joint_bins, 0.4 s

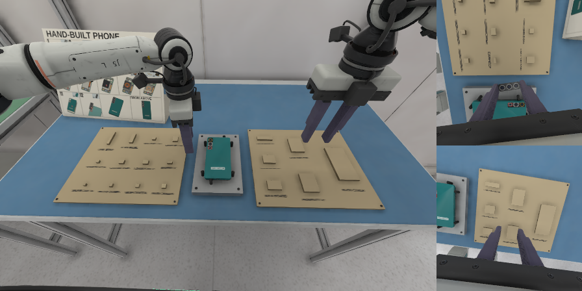R joints 119 46 -112 103 -71 85 -129, 450 -226 144, 0 0 -100, 2 -100 0, 40. L joints 94 25 -94 87 -86 88 -20, 496 103 61, -1 1 -100, 99 15 -1, 52. Torso joints 378. Base. Head 2 50. Camera 148 3 455, 65 2 -76, 3 -100 0

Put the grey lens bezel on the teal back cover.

128 128 128 128 128 128 128 80 125 90 130 89 128 129 103 94 128 128 128 128 128 128
